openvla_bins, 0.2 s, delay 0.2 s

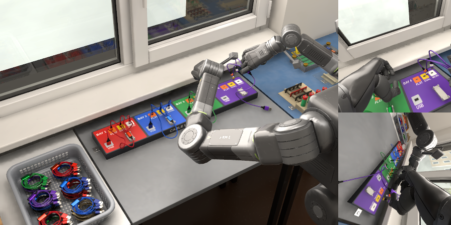R 299 -163 1704, -28 33 90, -86 33 -39, 2, tips 17 33 107, 20 56 109, 7 45 62, -10 43 56, -22 42 51. L 163 -130 1730, 28 47 84, 49 68 -54, 6, tips 17 -32 106, 18 -63 108, 6 -44 74, -10 -40 66, -21 -39 60. Base. Camera 1160, 0 -75 -67

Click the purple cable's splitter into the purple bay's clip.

127 133 134 128 128 128 0 128 128 128 128 129 128 128 128 128 128 128 128 128 128 128 128 128 128 128 128 128 17 128 128 128 128 128 128 128 128 128 128 128 128 128 128 128 128 128 128
